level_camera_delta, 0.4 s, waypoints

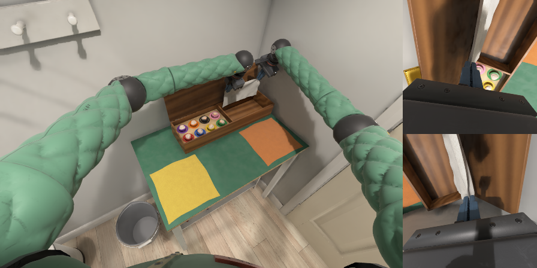R 332 602 913, -18 93 31, -47 -36 81, 2. L 141 603 803, -18 93 31, 47 36 -81, 2. Base. Head 2 50. Camera 812, 0 77 63, 100 0 0

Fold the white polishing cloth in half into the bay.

R493535513501500500498 L492536512502500501499 B500500500
